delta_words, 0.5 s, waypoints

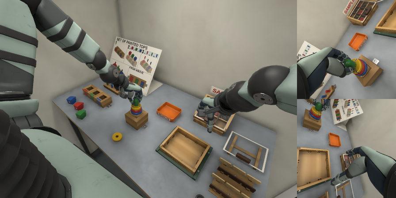R 200 374 347, 0 100 -1, -3 1 100, 81, tips 13 -11 103, 20 89 104, 5 90 105, -8 34 56. L -61 436 513, 0 100 -1, -76 -1 -65, 17, tips 12 -25 104, 19 -57 106, 3 -53 105, -10 -50 102. Base. Camera 577, 0 63 77, 100 0 0

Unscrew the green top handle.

R right 1t500500500i500500500m500500500r500500500 L right 1 down 1 away 1 ccw 56 tipleft 1 close 15t505482493i499514496m500505498r500500500 B500500500
